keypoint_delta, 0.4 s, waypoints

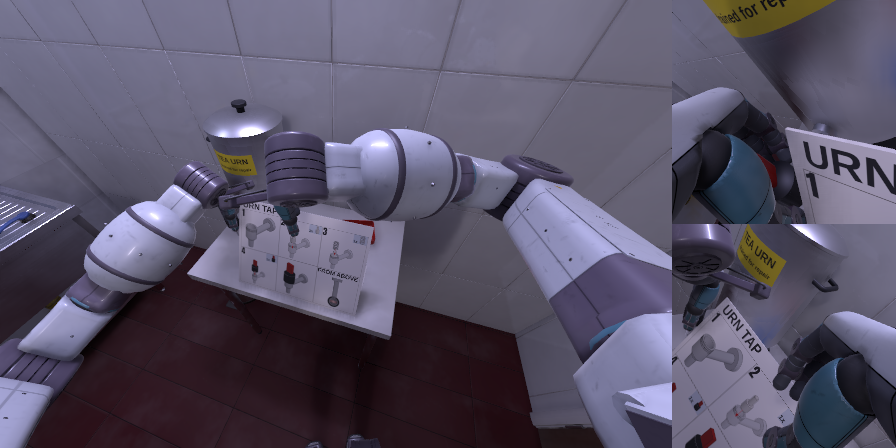R -105 388 372, -3 100 5, -22 -6 97, 41, tips 21 27 153, 33 89 155, 9 88 154. L -347 537 516, -1 100 -1, 53 0 -85, 48, tips 21 -24 153, 34 -92 155, 9 -92 155. Base. Camera 721, 0 74 68, 100 0 0

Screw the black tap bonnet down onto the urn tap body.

R500500500502500496500500505t500500500m500500501 L500501501492499512509499487t500493500i500510500m500508500 B500500500
